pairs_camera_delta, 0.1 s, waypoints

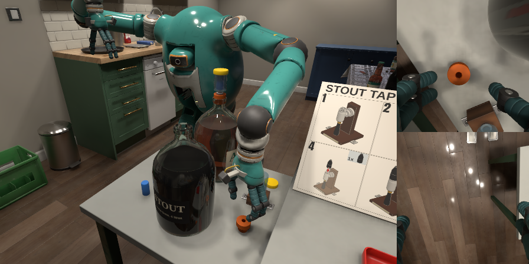R -395 -326 959, -1 89 45, 80 27 -53, 126, tips 0 -75 146, 12 74 147, -12 74 147. L 116 187 603, -1 89 46, -49 -41 77, 62, tips 0 40 145, 12 -39 146, -12 -39 146. Base. Camera 527, 0 -89 -45

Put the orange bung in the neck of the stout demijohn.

R: position x=+0 y=+0 z=+0 rotation rx=+0.1 ry=+0.0 rz=+0.0 | L: position x=+1 y=+11 z=-1 rotation rx=-0.4 ry=-0.1 rz=-0.1 grip=+1 thumb thumb_x=+0 thumb_y=+0 thumb_z=+1 index index_x=+0 index_y=-1 index_z=+1 middle middle_x=+0 middle_y=-1 middle_z=+1 | base forward=+0 left=+0 turn_left=+0.0
